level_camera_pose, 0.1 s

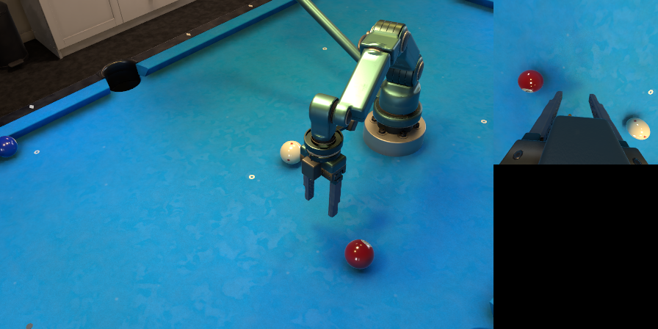R 92 729 660, 0 100 0, -65 0 76, 53. Camera 815, -5 68 73, 100 8 0
R523682415500600500435500576053

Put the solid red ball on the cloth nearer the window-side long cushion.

R524681414500600500435500576080
